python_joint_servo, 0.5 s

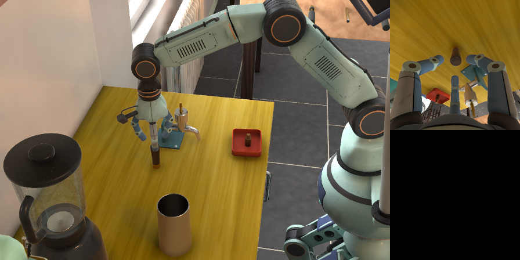R joints -15 29 75 -3 68 86, 537 147 1009, -2 0 -100, 35 -94 0, 51, tips 0 -33 147, 29 16 147, -29 17 147. Torso joints 243. Base. Camera 170 1170 1906, 18 -76 -63, -97 -22 -1
arm.servo_j([-0.269, 0.502, 1.311, -0.047, 1.190, 1.498])
arm.gripper.move(0.051)
arm.move_thumb(0.000, -0.033, 0.147)
arm.move_index(0.029, 0.016, 0.147)
arm.move_middle(-0.029, 0.017, 0.147)
torso.move(0.243)
base.move(0.000, 0.000, 0.000)

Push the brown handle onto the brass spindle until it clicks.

arm.servo_j([-0.264, 0.519, 1.338, -0.045, 1.143, 1.495])
arm.gripper.move(0.040)
arm.move_thumb(0.000, -0.027, 0.147)
arm.move_index(0.024, 0.013, 0.147)
arm.move_middle(-0.024, 0.014, 0.147)
